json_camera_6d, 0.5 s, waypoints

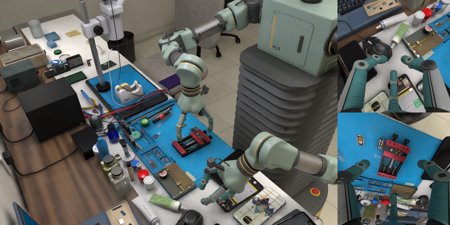R 81 56 1090, 5 82 57, 36 52 -77, 116, tips 0 -66 147, 57 33 146, -57 33 146. L 116 244 896, -59 62 51, -42 -78 46, 38, tips 0 27 147, 23 -13 147, -23 -13 147. Camera 844, -7 -76 -64
{"right": {"position": [0.081, 0.056, 1.090], "rotation": [0.932, -0.242, 0.270, 0.360, 0.522, -0.774], "gripper": 0.116, "thumb": [0.000, -0.066, 0.147], "index": [0.057, 0.033, 0.146], "middle": [-0.057, 0.033, 0.146]}, "left": {"position": [0.116, 0.244, 0.896], "rotation": [-0.687, -0.057, -0.724, -0.423, -0.779, 0.463], "gripper": 0.038, "thumb": [0.000, 0.027, 0.147], "index": [0.023, -0.013, 0.147], "middle": [-0.023, -0.013, 0.147]}}

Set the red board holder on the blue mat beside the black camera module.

{"right": {"position": [0.095, 0.074, 1.097], "rotation": [0.856, -0.377, 0.355, 0.513, 0.529, -0.676], "gripper": 0.116, "thumb": [0.000, -0.066, 0.146], "index": [0.057, 0.033, 0.146], "middle": [-0.057, 0.033, 0.146]}, "left": {"position": [0.116, 0.244, 0.895], "rotation": [-0.688, -0.058, -0.724, -0.423, -0.778, 0.464], "gripper": 0.038, "thumb": [0.000, 0.027, 0.147], "index": [0.023, -0.013, 0.147], "middle": [-0.023, -0.014, 0.147]}}
